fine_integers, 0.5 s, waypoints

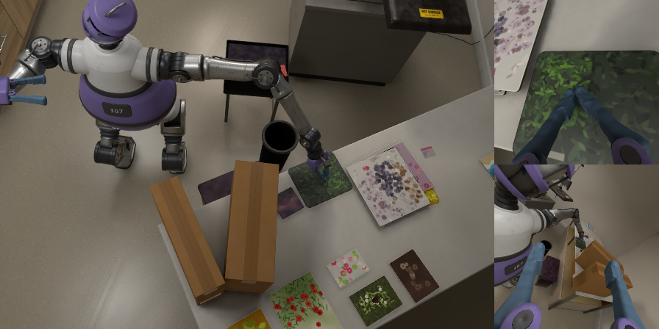R 348 -114 540, -29 92 -25, 86 37 35, 100. L 320 900 21, 45 49 -75, 74 -68 0, 0. Camera 1029 467 1671, -40 5 -91, -7 99 9
34831,-11440,53955,-8554,-17908,-11171,10000,31980,89952,2122,-24709,-10847,-9421,0

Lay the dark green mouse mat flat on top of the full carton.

34826,-11336,53964,-8570,-17912,-11162,10000,27032,87370,1434,-24872,-10861,-9254,16
